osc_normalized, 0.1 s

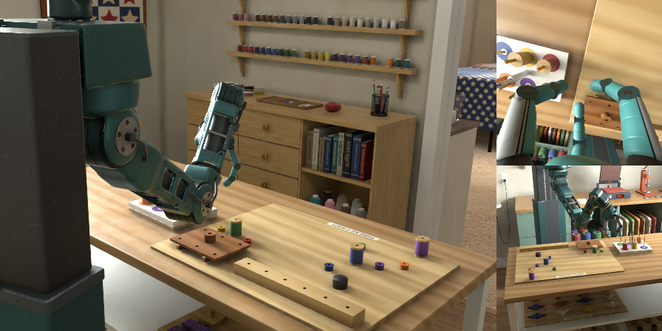R 603 67 967, 9 4 -100, -60 -79 -8, 41, tips 0 -29 152, 25 14 152, -25 14 152. Base. Camera -633 -582 1404, 88 39 -27, 42 -91 2

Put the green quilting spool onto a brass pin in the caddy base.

[-0.046, -0.089, -0.038, 0.005, 0.003, -0.116, 0.44, 0.000, 0.000, 0.000, 0.000, 0.000, 0.000, 0.000, 0.000, 0.000, 0.000, 0.000, 0.000]
